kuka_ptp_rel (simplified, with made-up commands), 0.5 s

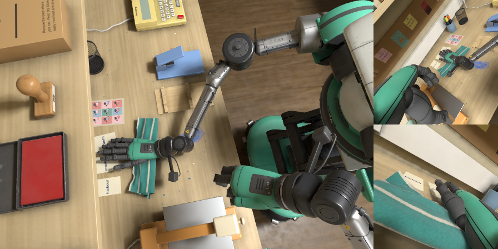R joints 95 9 -104 61 10 -53 110, 777 -5 719, 52 7 -85, 84 -21 50, 30, tips 57 103 74, 26 143 97, 5 154 102, -17 145 97, -40 123 85. L joints 137 63 -81 118 98 -82 34, 480 160 1047, 0 0 -100, -91 42 0, 60, tips 15 -9 124, 24 -84 125, 6 -84 125, -10 -41 66, -21 -39 59. Torso joints 119. Base. Camera 613 224 1651, -5 -34 -94, -99 15 0

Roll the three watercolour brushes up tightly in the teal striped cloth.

R: PTP_REL {A1 0.01, A2 0.32, A3 0.03, A4 0.72, A5 -0.13, A6 -0.40, A7 0.10}
R: GRIP(29.9)
R: SET_thumb({thumb_x -1.0, thumb_y 0.4, thumb_z -0.2})
L: GRIP(60.0)
